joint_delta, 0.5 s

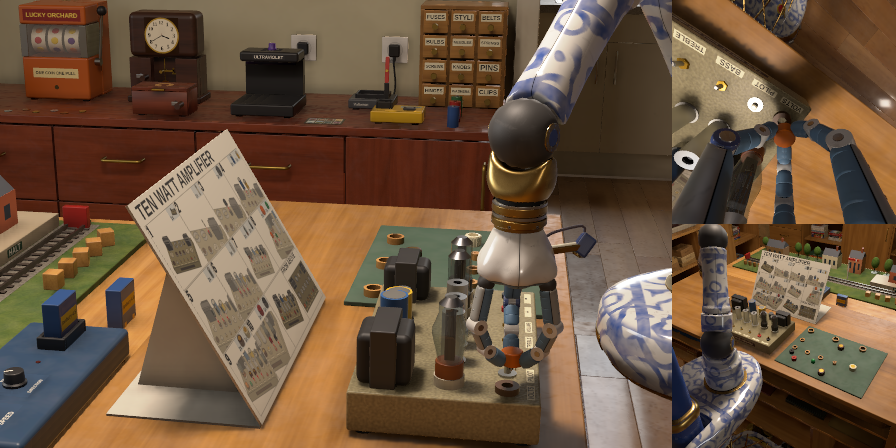R joints -28 25 26 109 -14 49 -34, 344 325 107, 0 0 -100, -7 100 0, 18, tips 0 -16 146, 15 9 146, -15 9 146. Torso joints 510. Base. Camera 341 1435 594, 17 -94 -30, -98 -18 0

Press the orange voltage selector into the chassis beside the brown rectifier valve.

R499509496511494478503485t500516492i479487487m519489489 B500500500
